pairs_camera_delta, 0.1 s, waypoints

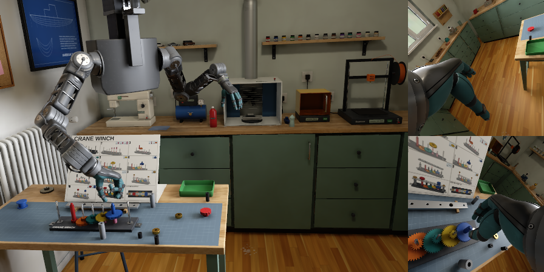R -346 224 1217, 4 96 28, 71 -23 67, 29, tips 15 25 124, 24 69 125, 6 69 125, -10 40 64. L 140 -163 1806, 4 96 28, -63 -19 76, 96, tips 15 12 123, 21 -106 124, 4 -106 125, -13 -107 122. Base. Camera 660, -5 -96 -28

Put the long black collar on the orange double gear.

R: position x=+0 y=-14 z=-4 rotation rx=-0.5 ry=+0.1 rz=-0.1 grip=-1 thumb thumb_x=+0 thumb_y=+0 thumb_z=-1 index index_x=+0 index_y=+1 index_z=+0 middle middle_x=+0 middle_y=+0 middle_z=+0 ring ring_x=+0 ring_y=+0 ring_z=+2 | L: position x=+0 y=+0 z=+0 | base forward=+0 left=+0 turn_left=+0.0
